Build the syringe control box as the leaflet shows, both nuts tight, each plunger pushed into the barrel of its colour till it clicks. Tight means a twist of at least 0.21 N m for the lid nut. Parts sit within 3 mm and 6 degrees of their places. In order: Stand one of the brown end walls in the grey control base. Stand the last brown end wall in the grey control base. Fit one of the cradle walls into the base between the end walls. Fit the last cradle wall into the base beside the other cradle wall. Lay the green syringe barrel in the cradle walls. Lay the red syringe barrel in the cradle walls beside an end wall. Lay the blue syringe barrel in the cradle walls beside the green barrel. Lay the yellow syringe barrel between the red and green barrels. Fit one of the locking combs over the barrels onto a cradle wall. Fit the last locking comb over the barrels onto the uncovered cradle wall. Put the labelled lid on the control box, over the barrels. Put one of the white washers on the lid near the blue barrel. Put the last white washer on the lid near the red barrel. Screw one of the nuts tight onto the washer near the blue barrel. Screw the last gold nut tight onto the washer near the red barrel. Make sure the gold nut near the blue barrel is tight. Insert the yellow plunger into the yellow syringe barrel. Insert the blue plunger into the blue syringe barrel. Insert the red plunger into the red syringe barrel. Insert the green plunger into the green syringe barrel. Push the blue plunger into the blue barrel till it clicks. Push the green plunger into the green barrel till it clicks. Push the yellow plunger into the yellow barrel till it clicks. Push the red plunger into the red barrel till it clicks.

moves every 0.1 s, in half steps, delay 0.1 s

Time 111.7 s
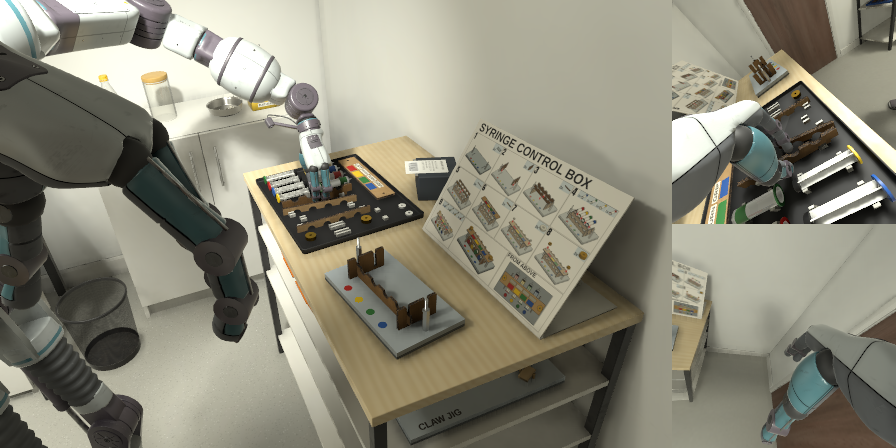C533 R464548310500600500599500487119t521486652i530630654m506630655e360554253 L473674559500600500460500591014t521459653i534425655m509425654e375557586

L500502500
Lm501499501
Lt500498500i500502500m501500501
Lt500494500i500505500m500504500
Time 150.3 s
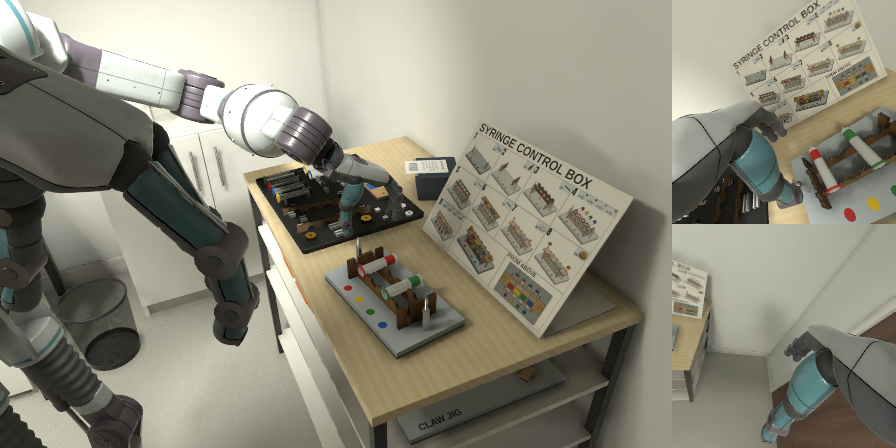C533 R464549310500600501599500487119t521486652i530630654m506630655e360554253 L507648483502600503413503452093t522498653i534385654m509385654e407599554

L470506609
L470504609499502503500
L472502606
L472504608501502502500
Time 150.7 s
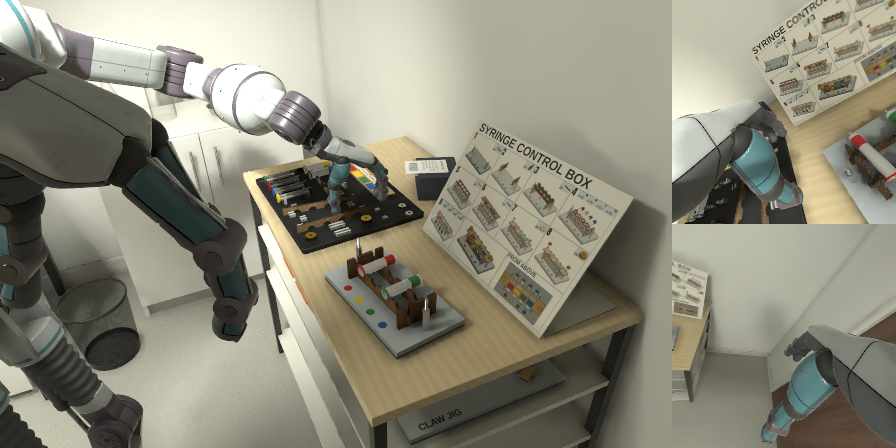C533 R464548310500600501599500487119t521486652i530630654m506630655e360554253 L501648506501600502412502453093t522498653i534385654m509385654e393587570

L472506608500502500500e440418555
L470504609498502501500
L470504609498502501500
L470506609
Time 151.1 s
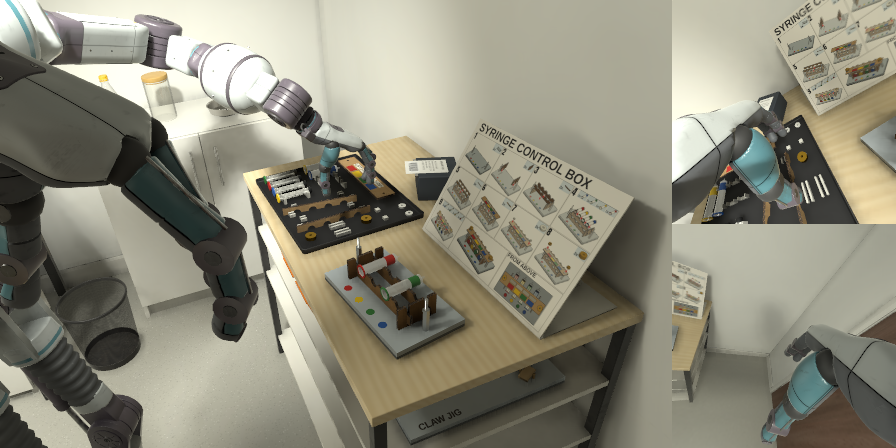C533 R464548310500600501599500487119t521486652i530630654m506630655e359553253 L495649529501600502411502455093t522498653i534385654m509385654e380571581

L470504607500502500500
L472502606500504500500
L472504608
L470506609498502501500
